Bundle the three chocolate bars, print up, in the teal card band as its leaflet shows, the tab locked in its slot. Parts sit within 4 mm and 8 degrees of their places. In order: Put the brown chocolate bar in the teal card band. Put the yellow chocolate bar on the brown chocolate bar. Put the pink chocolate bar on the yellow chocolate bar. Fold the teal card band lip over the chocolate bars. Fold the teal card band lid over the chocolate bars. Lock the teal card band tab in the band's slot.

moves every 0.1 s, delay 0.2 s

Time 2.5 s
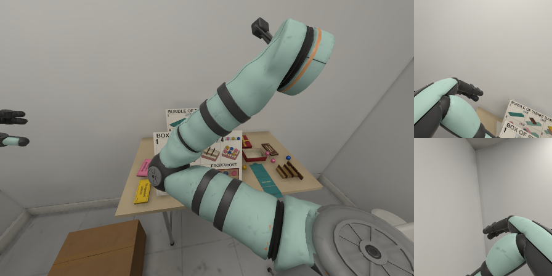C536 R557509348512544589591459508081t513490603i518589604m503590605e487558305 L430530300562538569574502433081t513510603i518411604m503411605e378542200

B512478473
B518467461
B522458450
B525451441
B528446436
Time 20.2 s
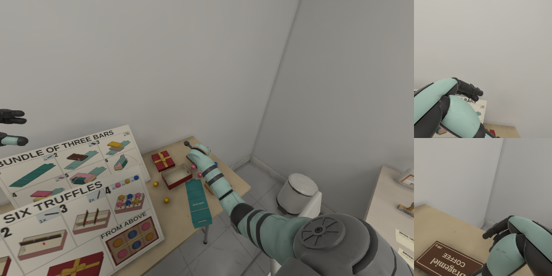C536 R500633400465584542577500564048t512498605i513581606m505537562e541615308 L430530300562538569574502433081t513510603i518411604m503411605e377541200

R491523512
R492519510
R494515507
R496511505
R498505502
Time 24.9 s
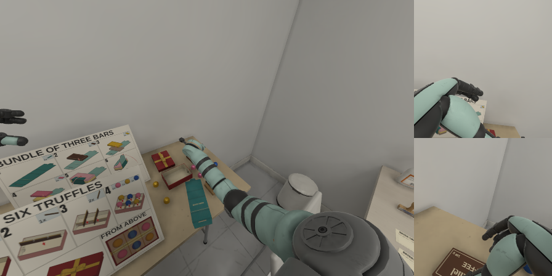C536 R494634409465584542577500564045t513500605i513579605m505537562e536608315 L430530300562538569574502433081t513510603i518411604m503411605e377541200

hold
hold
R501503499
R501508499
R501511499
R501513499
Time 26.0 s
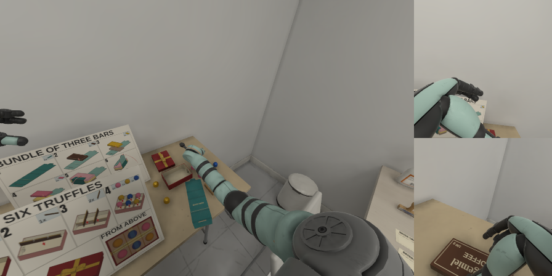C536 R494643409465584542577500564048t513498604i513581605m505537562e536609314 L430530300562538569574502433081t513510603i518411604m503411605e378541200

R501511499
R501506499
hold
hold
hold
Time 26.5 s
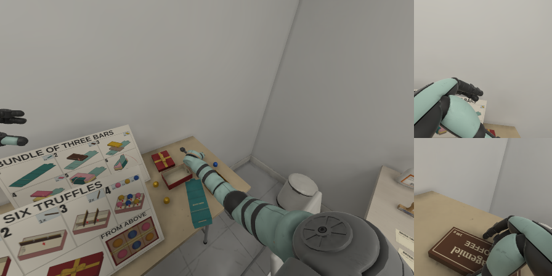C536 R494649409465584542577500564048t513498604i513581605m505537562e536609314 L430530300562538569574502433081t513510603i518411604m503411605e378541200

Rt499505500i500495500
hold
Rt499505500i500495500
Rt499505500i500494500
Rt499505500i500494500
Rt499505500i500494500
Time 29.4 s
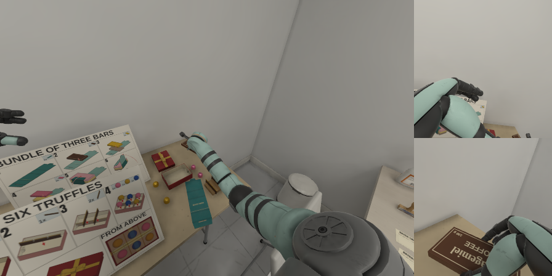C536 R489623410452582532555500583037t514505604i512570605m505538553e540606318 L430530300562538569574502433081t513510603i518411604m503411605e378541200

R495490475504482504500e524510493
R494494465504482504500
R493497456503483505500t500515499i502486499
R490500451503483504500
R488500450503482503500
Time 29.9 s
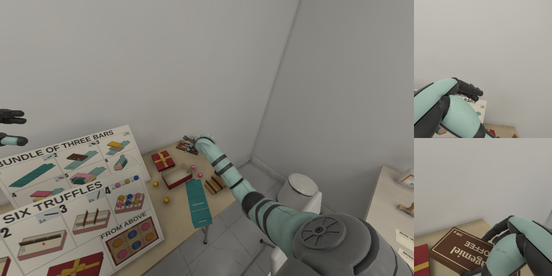C536 R485618397439577519525497597037t514505604i512570605m505538553e551611315 L430530300562538569574502433081t513510603i518411604m503411605e377541200

R489500450502482503500
R493501450502482502500
R499502451502481500500e530504487
R507505451502481499500e535500487
R515508452502482498500e539498484
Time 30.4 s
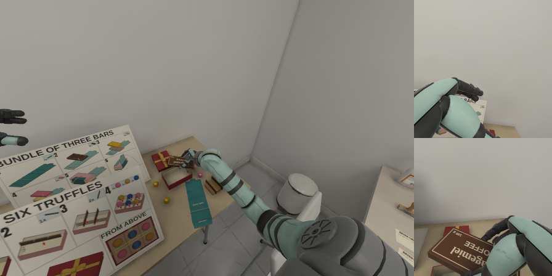C536 R479618370432574502493491599036t513505604i513570605m505538553e563618304 L430530300562538569574502433081t513510603i518411604m503411605e377541200

R522511454501484497500
R527514457500485496500
R530516460499486495500
R531519462499487495500
R530520464498487494500
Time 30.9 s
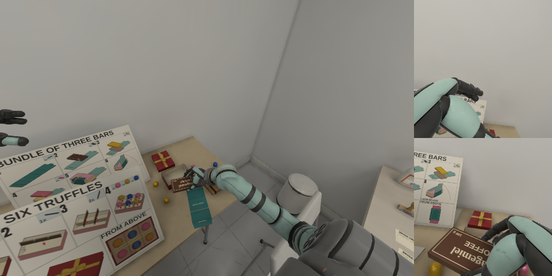C536 R490625345439578485463489592036t513505604i513570605m505538553e583617295 L430530300562538569574502433081t513510603i518411604m503411605e377542200

R527520466497487493500
R521517470497488494500
R513513478497490495500
R507508486497493497500
R504502494
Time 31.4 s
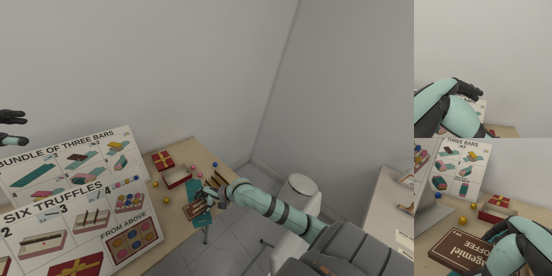C536 R503636327453583470442497582036t513505604i513570605m505538553e602609287 L429530300562538569574502433081t513510603i518411604m503411605e377542200

R502499498499499499500
hold
hold
R499499504500505500500e494509494
R498499510500511500500e490514490
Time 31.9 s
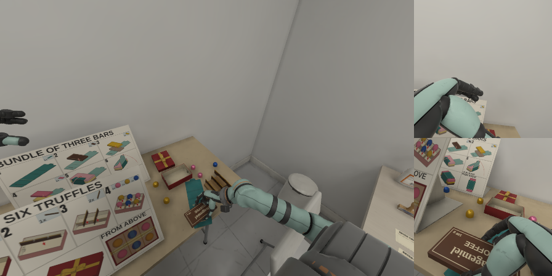C536 R505637325457583466439500579036t513505604i513570605m505538553e604606288 L429530300562538569574502433081t513510603i518411604m503411605e377542200

R498498513501514500500e488515490
R498498514501515499500e487515490
R498499513500516499500e484516491
R498498513500515500500
R498498511501513500500t502515499
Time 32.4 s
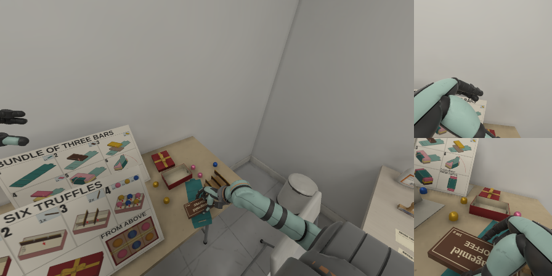C536 R504637332451584476458501591036t513505604i513570605m505538553e599612284 L429530300562538569574502433081t513510603i518411604m503411605e377542200

R499498508501510500500
hold
R500499500
hold
hold
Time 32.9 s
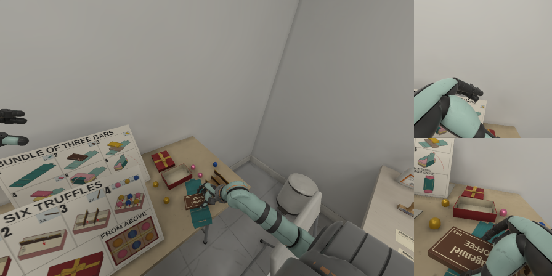C536 R503637336447584486474500597036t514505604i513570605m505538553e593618280 L430530300562538569574502433081t513510603i518411604m503411605e377542200

R500507503501500499500
R499516506
R498517506501499499500
R499515505501499499500
R500513503
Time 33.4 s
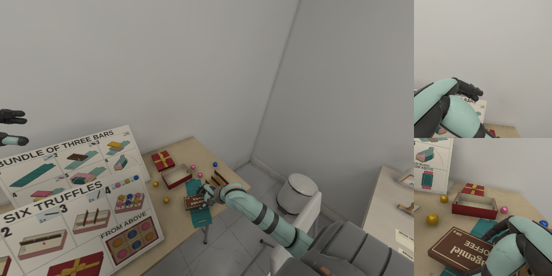C536 R502642338448584486474500596036t514505604i513570605m505538553e592619280 L429530300562538569574502433081t513510603i518411604m503411605e377542200

R500509501
R501506500
R501505499
hold
R500500499
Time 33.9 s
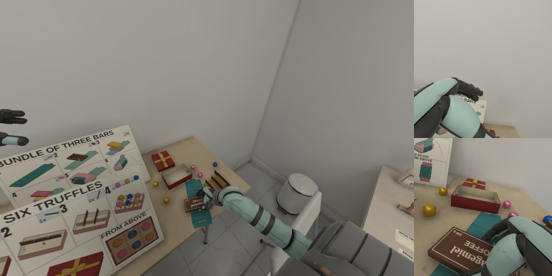C536 R502649340449585486473499596036t514505604i513570605m505538553e591619280 L430530300562538569574502433081t513510603i518411604m503411605e377542200

hold
hold
R500499500
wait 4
Rt499515499
hold
hold
Rt499511500i500489499
Rt500503500i500497500
R500500499t500499500i500501500
Rt500499500i500501500
Rt500498500i500502500
Rt500498500i500503500
Rt499494500i500508500m500499502
Rt499493500i500510500m500499505
Rt498493500i500509500
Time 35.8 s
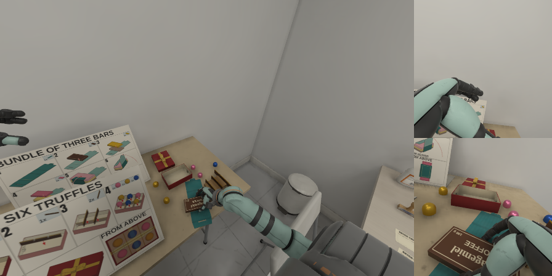C536 R502649340449585486473499596040t515503604i513573605m505538553e590620280 L429530300562538569574502433081t513510603i518411604m503411605e377542200

Rt497495500i500503500m500500505
Ri500498500m500500505
Rt497499499
R501496499t497501499
R501489499t499504500m500500501
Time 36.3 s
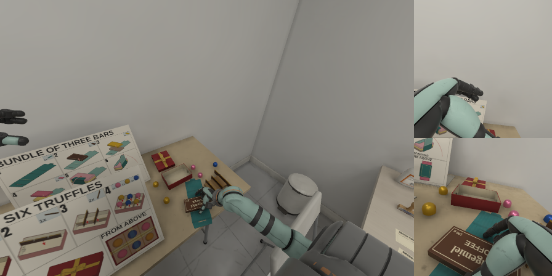C536 R502649340449585486473499596052t514494605i513582606m505537560e591620280 L430530300562538569574502433081t513510603i518411604m503411605e377542200

R501481498t501506501i500494500
R502475495t501511502i500489501m500500498
R502472491t501501500i500501500m500500501
R502478491t500498499m500500501
R502485493t500496499
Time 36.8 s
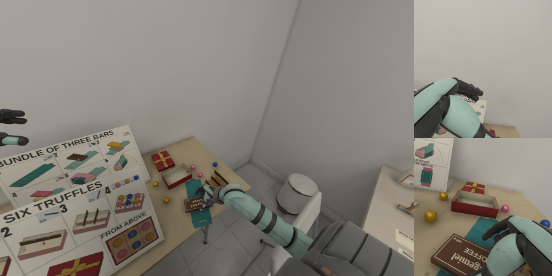C536 R502642339449585486473499596043t513500605i513575606m505537562e592619281 L429530300562538569574502433081t513510603i518411604m503411605e377542200

hold
hold
hold
hold
R500504502499500498500t500497500i500504500
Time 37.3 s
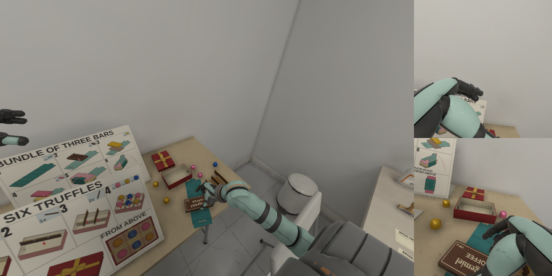C536 R503636336449585486473499596047t513498604i513580606m505537563e593618281 L429530300562538569574502433081t513510603i518411604m503411605e377542200

R499509505499500497500t500492499i500509499
R498512507498499496500t500492499i500508498
R498514507498499496500
R498514507499500497500
R499512505499500497500
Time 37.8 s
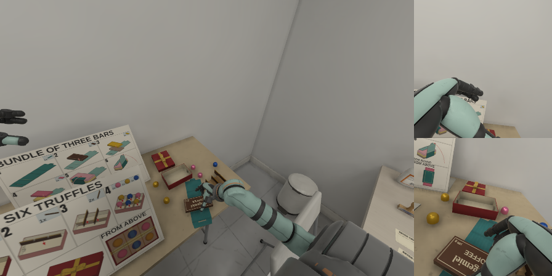C536 R502640339453587484472503596058t513491604i513587605m505537563e591618284 L429530300562538569574502433081t513510603i518411604m503411605e377542200

R499510502
R500510500
R500509500
R501507500
R501504499
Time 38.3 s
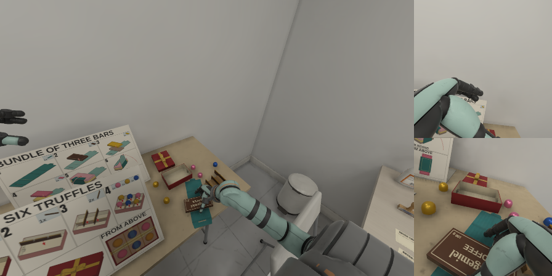C536 R501648340456588482472505596059t513490603i513586605m505537563e589619285 L430530300562538569574502433081t513510603i518411604m503411605e377541200

hold
R501500496i499504499
R501500493
R502500491i499503499
R502499490i499500500
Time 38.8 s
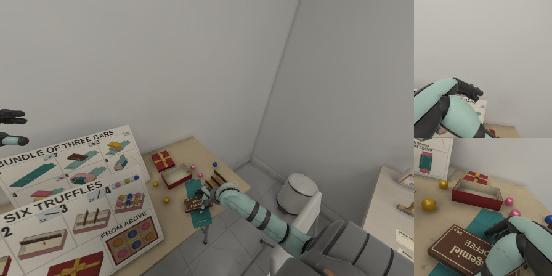C536 R501649340456588483472505596061t513490603i513590604m505537563e589619284 L429530300562538569574502433081t513510603i518411604m503411605e377542200

R502499490i499498501
R502499490
R502499490i500496501
R502499490i500496502
R501500490i500496502
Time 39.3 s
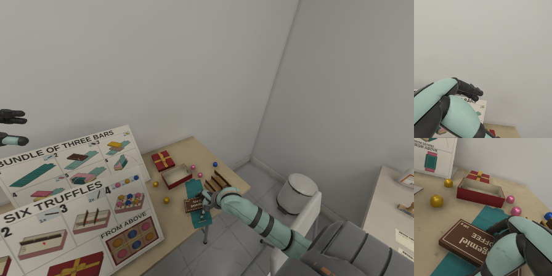C536 R502649335456588483472505596062t513490603i513592603m505537563e590620280 L430530300562538569574502433081t513510603i518411604m503411605e377542200

R501500491i500496502
hold
hold
Ri499496501
R501500499
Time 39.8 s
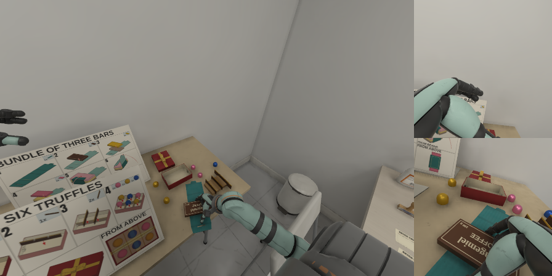C536 R503649331456588483472505596061t513490603i513590604m505537563e591620277 L429530300562538569574502433081t513510603i518411604m503411605e377542201

hold
R500498501499502500500
R498495503499504500500
R498494506i499496501
R498494509500501500500i500501500
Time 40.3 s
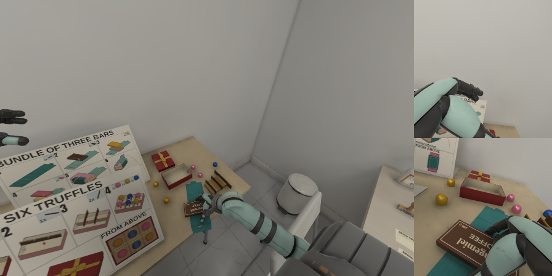C536 R503649332456588484474505597060t513490603i513588604m505537563e591620276 L429530300562538569574502433081t513510603i518411604m503411605e377542200

R499497510
R499501508i501503499
R500503505
R500504502
R500503500
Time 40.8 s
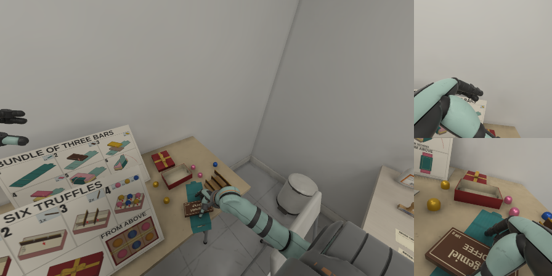C536 R501648336455588484476505597060t513490603i513587604m505537563e588621279 L429530300562538569574502433081t513510603i518411604m503411605e377542200

hold
R501501497i499504499
R502501493
R502500491i499503499
R502500490
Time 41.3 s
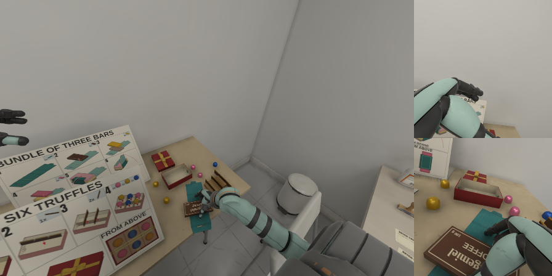C536 R501649336455588485476504597061t513490603i514589604m505537563e588621279 L429530300562538569574502433081t513510603i518411604m503411605e377542201

R503499489i499498501
R503499488i499496501
R502499489i499496502
R502500490i499496502
R502498493
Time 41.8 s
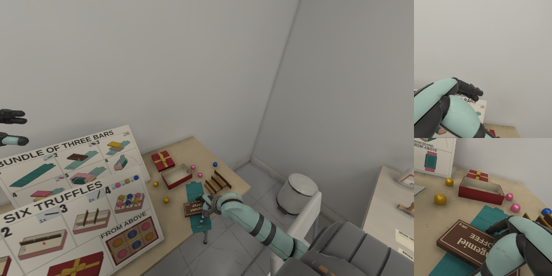C536 R503649331455588485476505597062t513490603i513591603m505537563e590621275 L430530300562538569574502433081t513510603i518411604m503411605e377542200

R501495497i499494502
R501490500
R500484502
R499478503i501503499
R500474504i501505499
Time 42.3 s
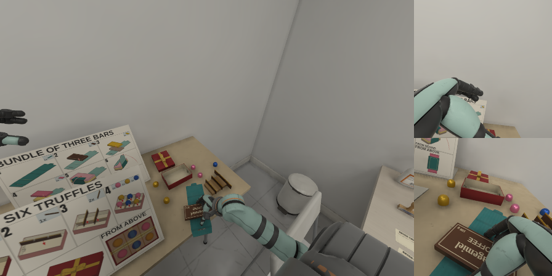C536 R503647329455588484476505597058t513490603i512584605m505537563e590621273 L429530300562538569574502433081t513510603i518411604m503411605e377542200

R500477503
R500483501
R500491500
R500496500
hold
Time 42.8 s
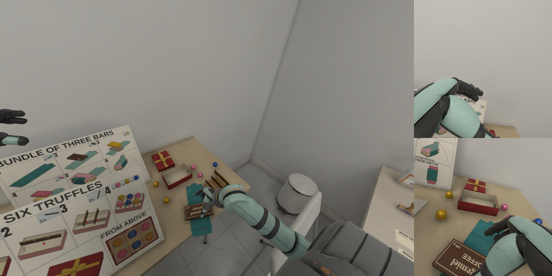C536 R503636330455588484476505597060t513490603i513589604m505537563e589620279 L429530300562538569574502433081t513510603i518411604m503411605e377542200

hold
R501509499502501502500t500501500i500496501
R502519499503502503500t500504501i500491501
R502521498503501503500t500506501i500492501
R502519498502500502500i500497501
R501517499501500501500t500509501i500494501m500500499
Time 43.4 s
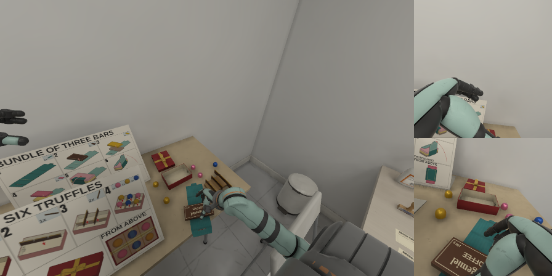C536 R503640331453587487477503597056t513491604i513584605m505537563e590621275 L430530300562538569574502433081t513510603i518411604m503411605e377542200

R501513500t500502500i500499500m499500500
R501507500t500502500i500498500m500500499
Rt500507501i500494501m500500498
Rt499500500i500501500m501500500
Ri499503499m500500501
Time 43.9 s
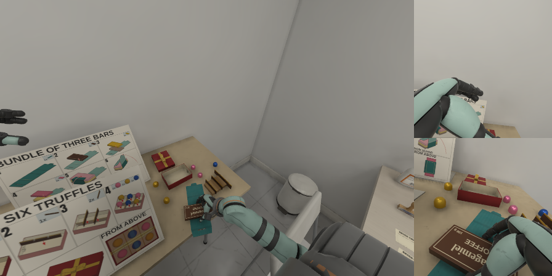C536 R503649331452587488477500597046t513499605i513578606m505537562e591621271 L429530300562538569574502433081t513510603i518411604m503411605e377542200

Rt499499499i499502499
Rt500502499i500497499
Rt500503500i500495500
Rt500505500i500494500
Rt500505500i500494500
Ri500499500
